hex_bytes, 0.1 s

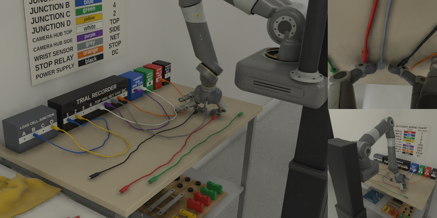R 210 754 1721, 8 86 50, -96 -7 26, 27, tips 0 -26 158, 30 125 157, 0 24 160, -30 125 157. Base. Camera 761, 1 40 92, 100 -3 0

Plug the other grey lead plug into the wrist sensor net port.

84D8087D4800800800D13800800800800800800800800800800800800800800800
